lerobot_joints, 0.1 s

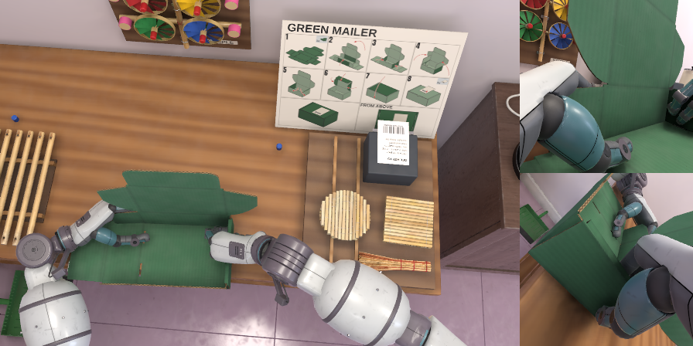R joints 75 31 -66 102 56 -50 -34, 721 67 856, 45 5 -89, 3 100 7, 5, tips 22 49 152, 31 73 155, 7 75 152. L joints 45 17 16 72 90 -82 -36, 753 286 836, -1 -85 -53, -82 31 -48, 35, tips 40 -34 150, 30 -89 155, 6 -89 154. Torso joints 468. Base. Camera 461 -13 2100, 32 1 -95, 2 -100 0
{"right_j1.pos": 75.4, "right_j2.pos": 31.4, "right_j3.pos": -66.3, "right_j4.pos": 102.3, "right_j5.pos": 55.9, "right_j6.pos": -49.7, "right_j7.pos": -34.0, "right_grip.pos": 4, "right_thumb_x.pos": 21.7, "right_thumb_y.pos": 49.1, "right_thumb_z.pos": 152.0, "right_index_x.pos": 30.9, "right_index_y.pos": 72.8, "right_index_z.pos": 154.6, "right_middle_x.pos": 6.6, "right_middle_y.pos": 75.3, "right_middle_z.pos": 152.4, "left_j1.pos": 45.4, "left_j2.pos": 16.9, "left_j3.pos": 16.4, "left_j4.pos": 72.2, "left_j5.pos": 90.0, "left_j6.pos": -82.0, "left_j7.pos": -36.5, "left_grip.pos": 29, "left_thumb_x.pos": 40.1, "left_thumb_y.pos": -34.2, "left_thumb_z.pos": 150.5, "left_index_x.pos": 29.8, "left_index_y.pos": -89.4, "left_index_z.pos": 154.8, "left_middle_x.pos": 6.0, "left_middle_y.pos": -89.5, "left_middle_z.pos": 154.1, "t1.pos": 468.2, "forward.pos": 0.0, "left.pos": 0.0, "turn_left.pos": 0.0}

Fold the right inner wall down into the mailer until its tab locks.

{"right_j1.pos": 77.4, "right_j2.pos": 29.4, "right_j3.pos": -68.3, "right_j4.pos": 102.0, "right_j5.pos": 52.0, "right_j6.pos": -54.4, "right_j7.pos": -32.6, "right_grip.pos": 0, "right_thumb_x.pos": 26.5, "right_thumb_y.pos": 74.3, "right_thumb_z.pos": 141.5, "right_index_x.pos": 29.2, "right_index_y.pos": 54.4, "right_index_z.pos": 147.3, "right_middle_x.pos": 6.3, "right_middle_y.pos": 72.2, "right_middle_z.pos": 150.6, "left_j1.pos": 45.2, "left_j2.pos": 16.2, "left_j3.pos": 16.6, "left_j4.pos": 71.1, "left_j5.pos": 90.1, "left_j6.pos": -81.5, "left_j7.pos": -39.1, "left_grip.pos": 38, "left_thumb_x.pos": 21.2, "left_thumb_y.pos": -22.7, "left_thumb_z.pos": 152.8, "left_index_x.pos": 29.9, "left_index_y.pos": -87.2, "left_index_z.pos": 154.4, "left_middle_x.pos": 6.0, "left_middle_y.pos": -89.2, "left_middle_z.pos": 154.0, "t1.pos": 467.4, "forward.pos": 0.0, "left.pos": 0.0, "turn_left.pos": 0.0}
